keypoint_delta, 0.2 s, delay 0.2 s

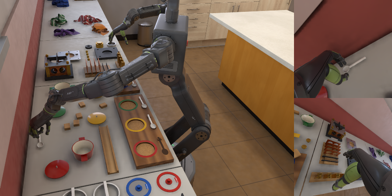R -167 709 1722, 1 100 0, -99 1 14, 96, tips 15 -12 123, 21 106 124, 4 106 125, -13 107 122, -28 104 102. L -471 874 948, 2 100 0, 92 -2 39, 28, tips 15 -25 124, 24 -68 125, 7 -68 125, -10 -40 66, -21 -39 60. Base. Camera 936, 2 56 83, 100 -4 0

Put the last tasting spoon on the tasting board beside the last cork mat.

R500500500t500500500 L490514509504500501495501499t500500500i500500500m500500500r500500500l500500500 B500500500
